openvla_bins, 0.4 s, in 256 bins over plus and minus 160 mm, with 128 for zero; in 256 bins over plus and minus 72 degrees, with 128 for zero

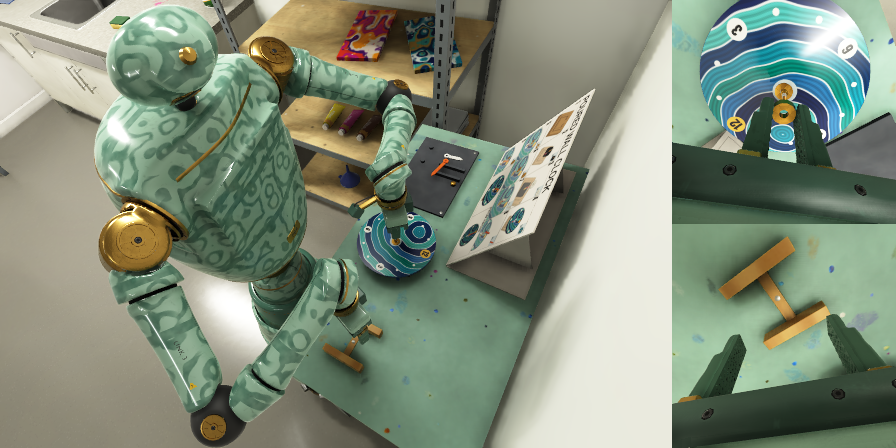R 31 214 835, 16 55 82, -60 -60 53, 80. L 142 12 940, 18 55 81, -14 -80 58, 21. Base. Camera 903, -18 -55 -82

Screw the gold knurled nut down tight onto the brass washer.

128 128 128 128 128 128 186 129 132 134 126 121 118 1 128 128 128
